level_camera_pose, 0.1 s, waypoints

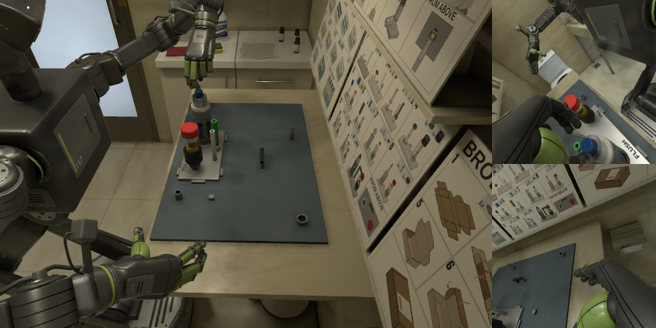R -141 493 341, 1 45 89, 96 24 -13, 96, tips 15 -12 123, 21 106 124, 4 106 125, -13 107 122, -28 104 102. L -141 438 846, -2 100 -2, 21 2 98, 34, tips 15 -22 124, 24 -71 125, 6 -72 125, -10 -41 65, -21 -38 59. Base. Camera 674, 0 67 74, 100 0 0
R465623335501545589596524487096t500500500i500500500m500500500r500500500l500500500 L465609462498600498521502598034t500500500i500500500m500500500r500500500l500500500 B500500500

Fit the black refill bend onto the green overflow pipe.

R465623335501546589596524487096 L465609461498600498521502598035t500501500m500499500r500501501l500499501 B500506500
